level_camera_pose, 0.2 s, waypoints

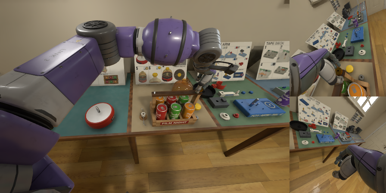R 498 214 -9, 0 100 0, 75 0 66, 22, tips 15 28 125, 23 65 125, 6 65 125, -10 40 66. L 257 283 348, 0 100 0, -74 0 -67, 34, tips 15 -22 125, 23 -71 126, 6 -71 125, -10 -41 65. Base. Head 29 44. Camera 482, 0 69 72, 100 0 0
R625553248500600500575500566022t500500500i500500500m500500500r500500500 L564571337500600500426500433034t500500500i500500500m500500500r500500500 B500500500 E500500

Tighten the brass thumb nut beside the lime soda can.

Ri500501501 L565570337500600500462500407034r500501501
